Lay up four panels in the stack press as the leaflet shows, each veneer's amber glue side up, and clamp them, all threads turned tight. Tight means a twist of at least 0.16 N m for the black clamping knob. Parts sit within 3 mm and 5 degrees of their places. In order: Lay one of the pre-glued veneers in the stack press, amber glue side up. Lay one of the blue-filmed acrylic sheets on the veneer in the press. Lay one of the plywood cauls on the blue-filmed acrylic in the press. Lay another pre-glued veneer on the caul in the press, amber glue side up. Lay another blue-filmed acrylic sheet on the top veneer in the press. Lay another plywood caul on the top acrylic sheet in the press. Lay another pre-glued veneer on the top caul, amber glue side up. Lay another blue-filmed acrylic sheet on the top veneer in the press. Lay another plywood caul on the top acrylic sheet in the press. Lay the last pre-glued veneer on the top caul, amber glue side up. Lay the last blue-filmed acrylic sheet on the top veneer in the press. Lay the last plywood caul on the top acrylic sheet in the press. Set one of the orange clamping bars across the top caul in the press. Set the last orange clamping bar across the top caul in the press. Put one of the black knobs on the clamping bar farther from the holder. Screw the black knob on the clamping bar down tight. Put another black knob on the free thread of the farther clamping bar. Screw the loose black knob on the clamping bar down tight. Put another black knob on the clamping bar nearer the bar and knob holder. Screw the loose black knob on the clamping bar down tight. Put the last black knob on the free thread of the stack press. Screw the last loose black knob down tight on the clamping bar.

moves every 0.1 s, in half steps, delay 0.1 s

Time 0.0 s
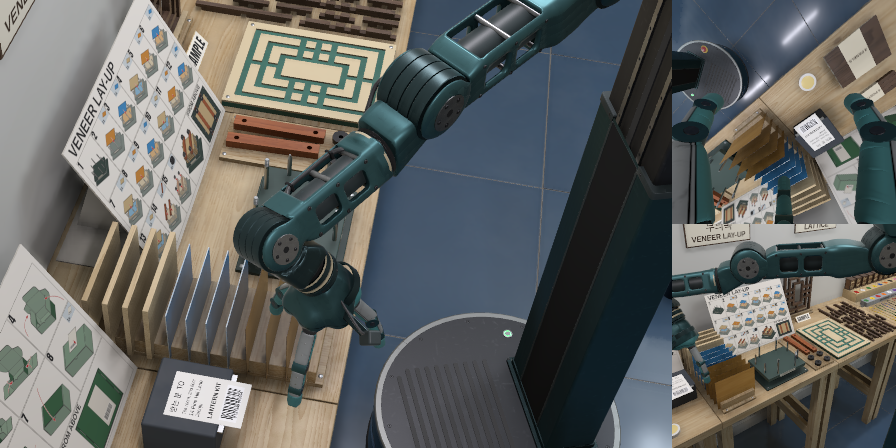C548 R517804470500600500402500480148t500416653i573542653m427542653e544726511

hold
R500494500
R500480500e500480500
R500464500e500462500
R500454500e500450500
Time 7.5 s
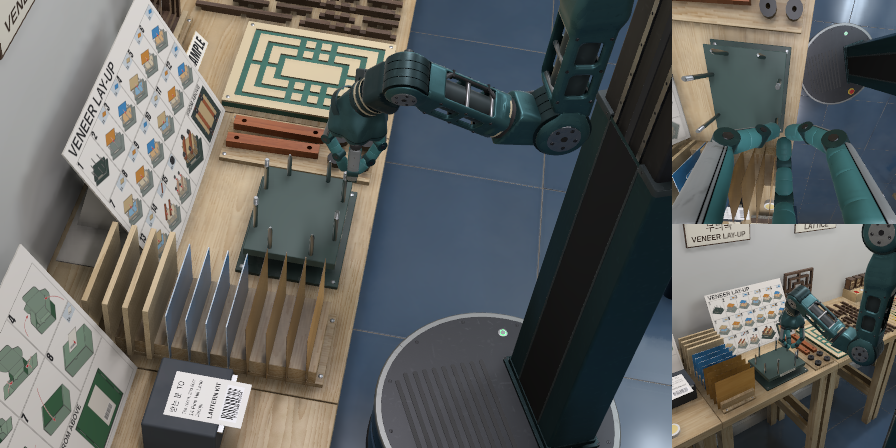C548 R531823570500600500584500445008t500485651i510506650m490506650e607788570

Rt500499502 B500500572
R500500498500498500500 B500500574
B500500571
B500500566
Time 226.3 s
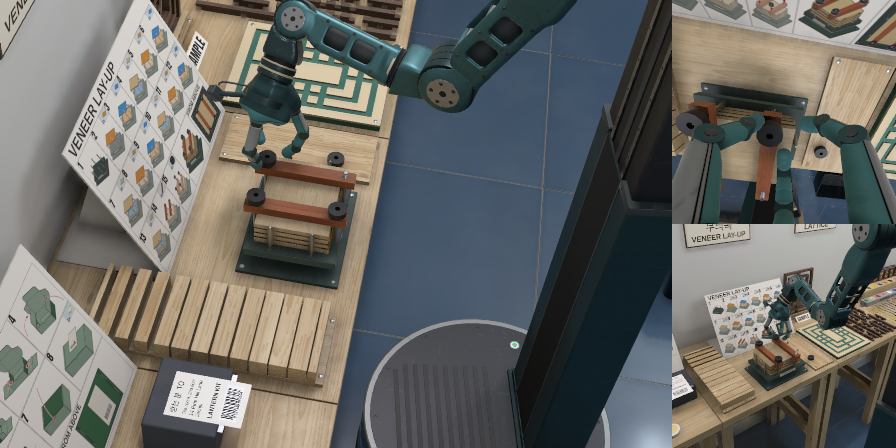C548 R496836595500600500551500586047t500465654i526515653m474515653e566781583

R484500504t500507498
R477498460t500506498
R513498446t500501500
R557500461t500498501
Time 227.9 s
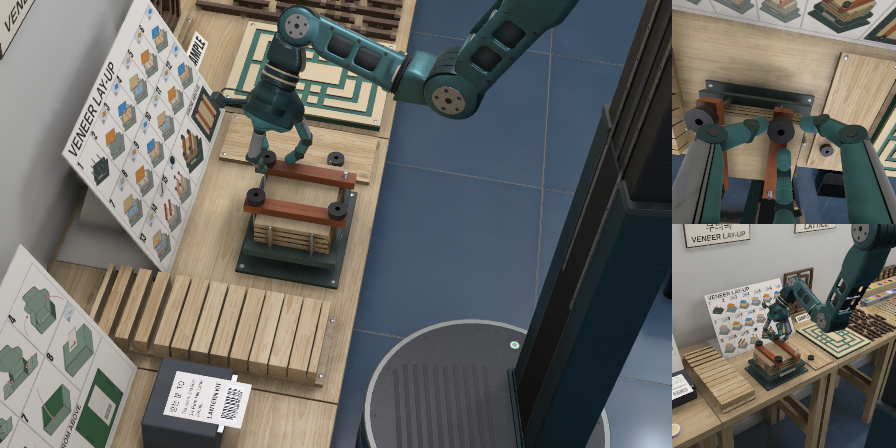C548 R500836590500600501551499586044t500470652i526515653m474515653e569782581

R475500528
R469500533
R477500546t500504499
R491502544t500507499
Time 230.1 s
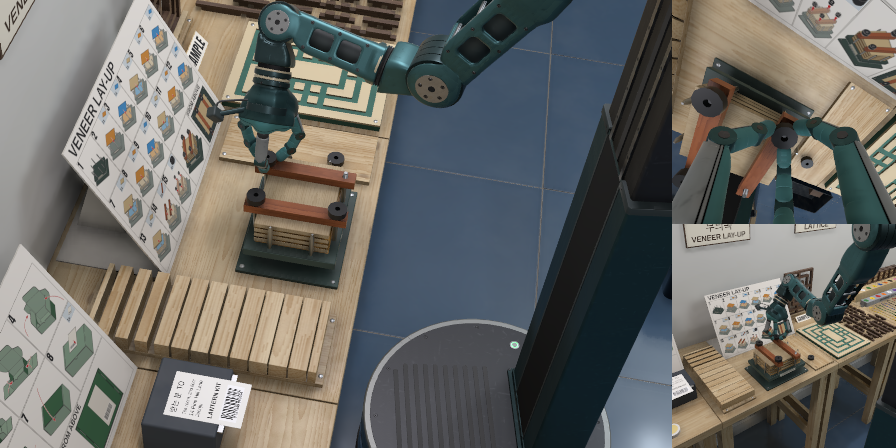C548 R496836589499600500518500598026t500480652i518511652m480512651e562779583

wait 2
R502498500500504500500
R502498500500522500500
R500498500500542498500
R500498500500560500500t500510496i488492494m508495497
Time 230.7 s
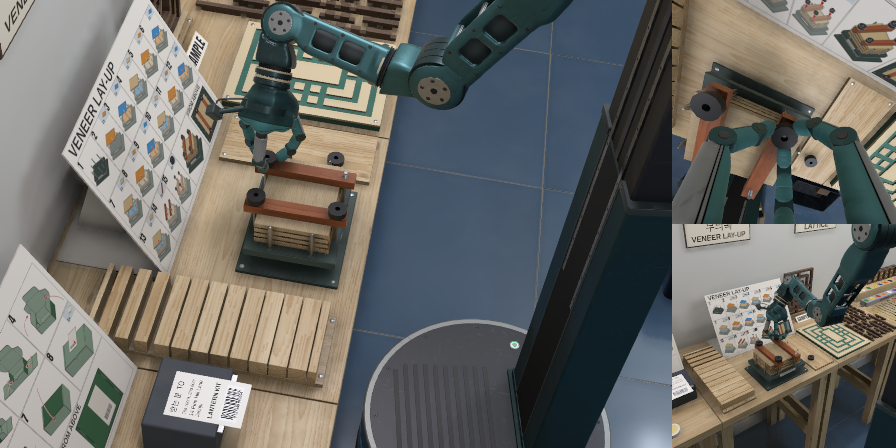C548 R496836589499600500528500596026t500480652i518511652m480512651e563779583

R500498500500572500500t500511495i486491492m510494495
R502498502500584500500t500511495i484490492m511493495
R502500502502588500500i484489491
R504500502502586500500i484490491
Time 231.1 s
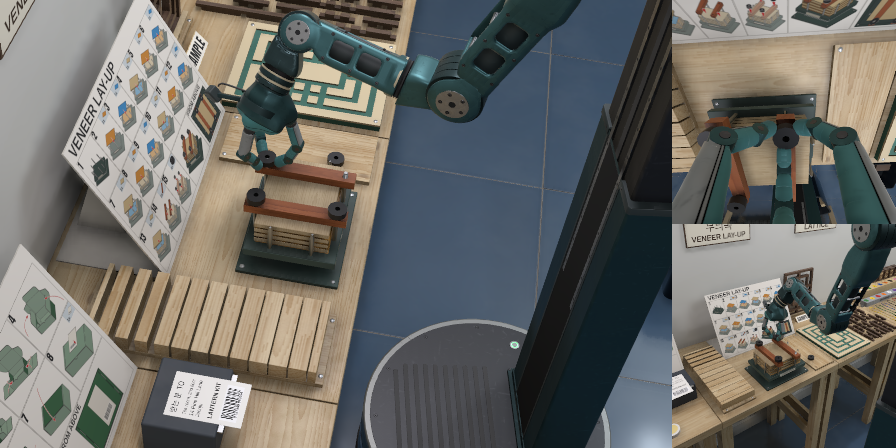C548 R496836589500600501573500568025t500481652i518510652m480511651e570783580

R504500498500580500500i486491492m512493494
R504500498500570502500i487491493
R504500496500558502500
R502500494500536500500
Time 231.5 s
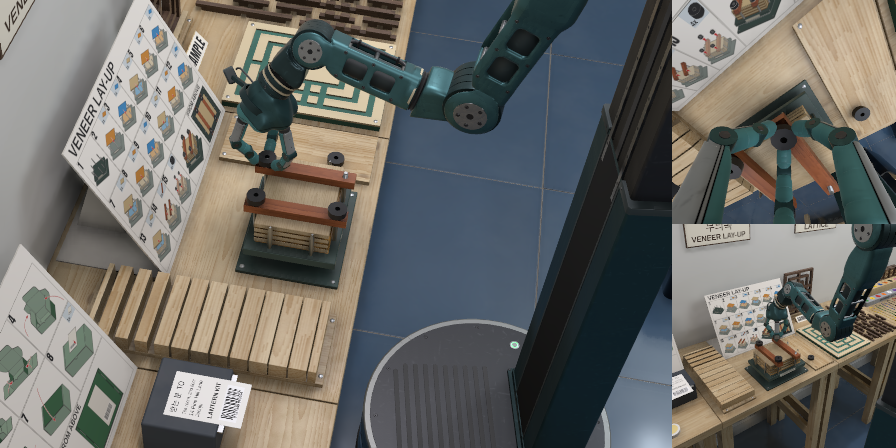C548 R496836590500600501598500522025t500480652i517510652m479512651e576785576

Rt500509496i490493495m509495496
R500500498t500503499i496497498m503498499
R502498500t500499500i499499499m499501500
Rt500498500i499500499m498501500
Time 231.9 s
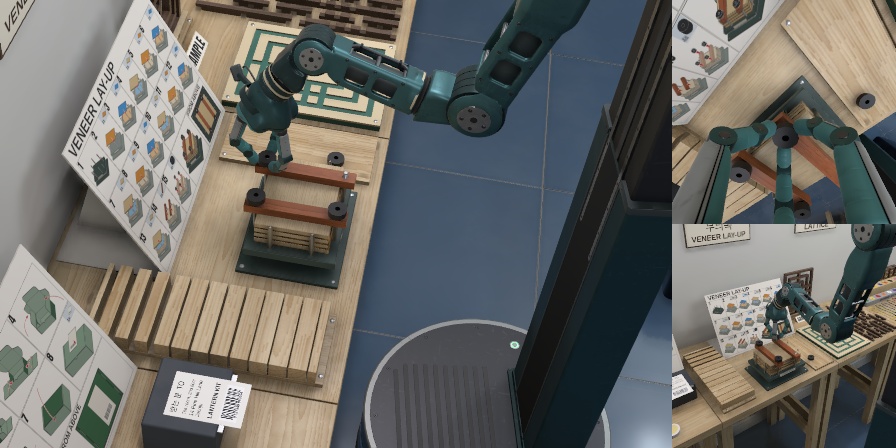C548 R496836589500600501599500512027t500481652i519511652m480512651e577785575

Rt500497500i500500499m498501500
Rt500497500i501500499m497501500
Rt500496500i502501500m497502500
Ri502501500m499501500
Rt500497500i503502500
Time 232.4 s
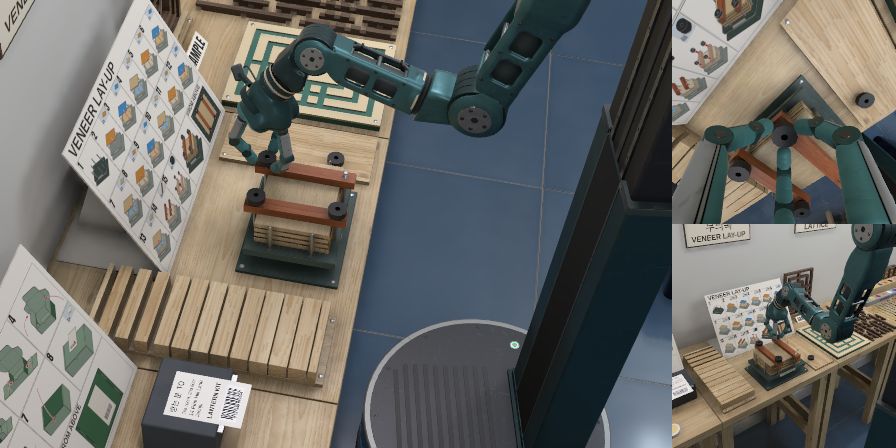C548 R496836589500600501599500511033t500476652i520512652m477513651e577785575

R500498500t500498500m501500501
R500492500t500498500m500500501
R502484502t500498500i502501500m499501501
R508474512504498502500i502501501
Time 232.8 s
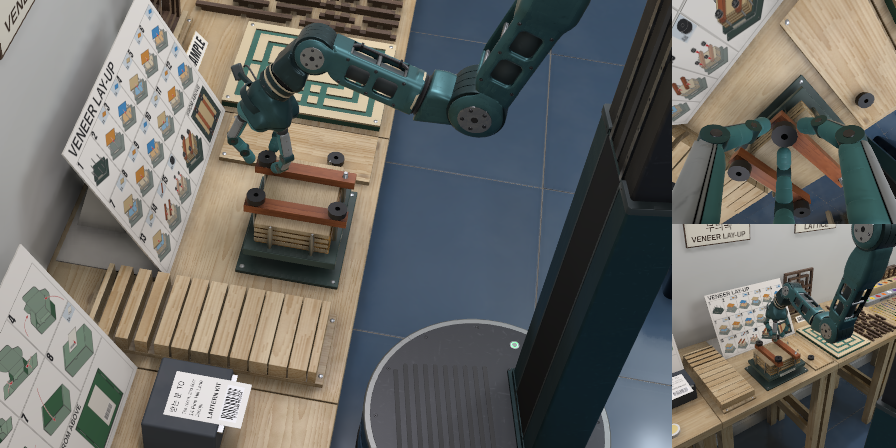C548 R496835589500600501599500511038t500473652i523513652m476514652e577785575

R518472526508492504500
R529482545512482502500
R539498559514470496500
R551524567512460488500
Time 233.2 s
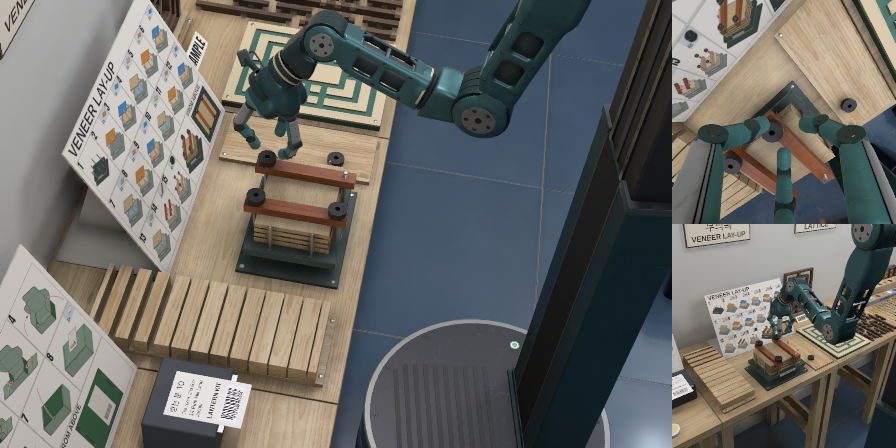C548 R499830595498600506598501518041t500471652i525514653m475514652e580786576

R559546569506452484500
R567562561496452488500
R573566551488456494500
R575562539486464498500
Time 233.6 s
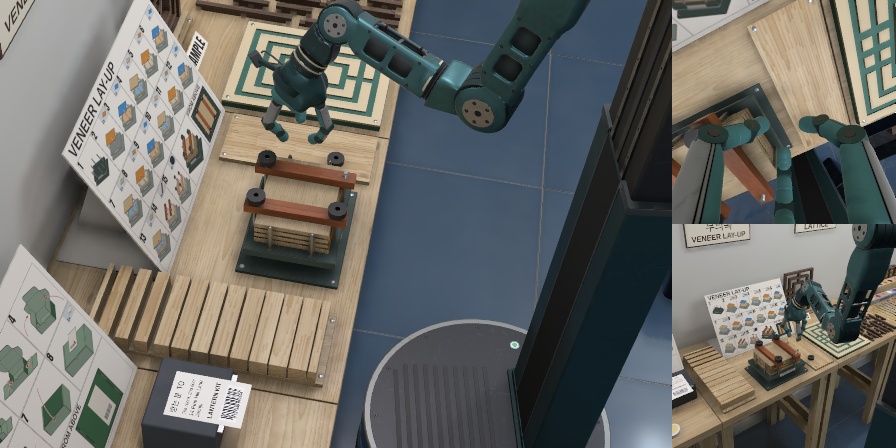C548 R511838609503599510588492548041t500471652i525515653m475514652e582786579

R568550527488472504500
R550534515492480506500
R532520509496488506500
R514510504
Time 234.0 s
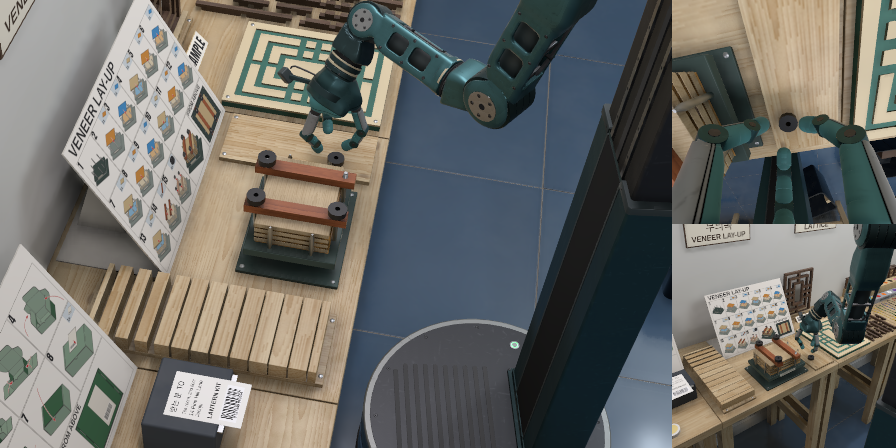C548 R525849615501600501575499566041t500471652i525515653m475514652e586786581

hold
R500500500
hold
hold
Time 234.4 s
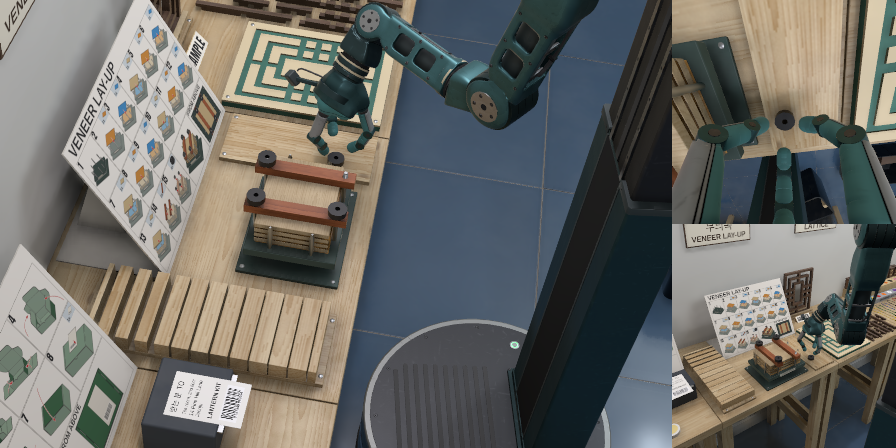C548 R527851616499600501574500567041t500471652i525515653m475514652e587787581

R500508500
R500516500
R500528500
R500536500
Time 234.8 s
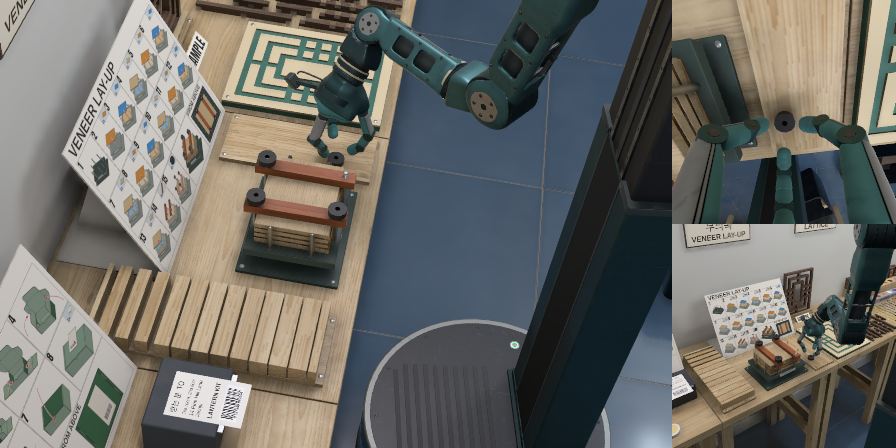C548 R527853616500600501574500567041t500471652i525515653m475514652e587787581

R500538500
R500534500t500502501i497498500m502499501
R500524500t500504501i495497500m503498501
R500514502t500505500m504498500
